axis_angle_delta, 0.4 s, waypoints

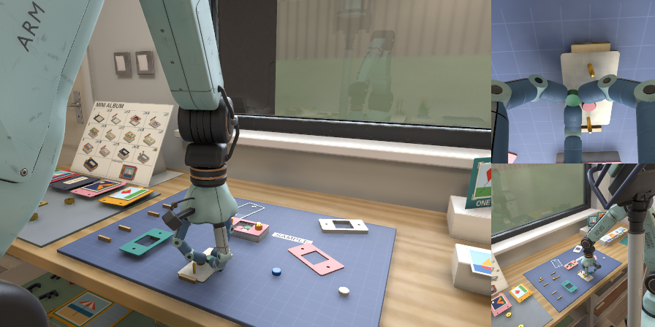R 322 183 24, -1 0 -100, 27 96 0, 13, tips 0 -15 132, 13 7 132, -13 7 132. Base. Camera 6 -218 338, 69 68 -26, 70 -71 0

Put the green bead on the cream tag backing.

position: 0.0 0.0 -1.3; gripper: 1.0; thumb: 0.0 0.1 -0.1; index: -0.2 0.0 -0.1; middle: 0.2 -0.1 -0.1
